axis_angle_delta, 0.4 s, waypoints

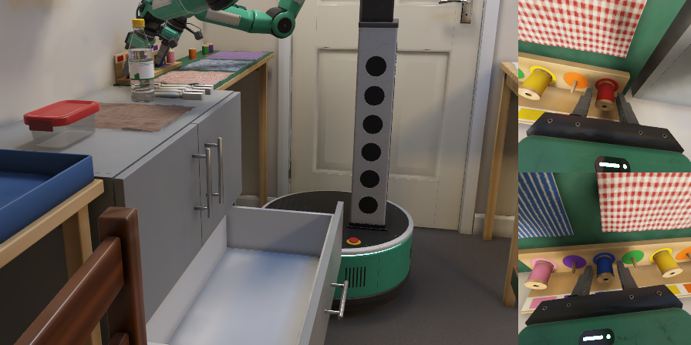R 629 66 841, 46 7 -88, -14 99 0, 46. L 638 298 838, 46 0 -89, 0 100 0, 46. Base. Camera -172 2040 1127, 21 -92 -32, -98 -22 0

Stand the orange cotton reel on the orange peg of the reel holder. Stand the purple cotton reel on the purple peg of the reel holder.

right position: -2.0 -0.4 4.0; rotation: 0.08 -0.23 0.97 0.5
left position: -2.0 -0.4 4.0; rotation: 0.04 -1.00 0.05 0.1
base: 0.0 0.0 0.0
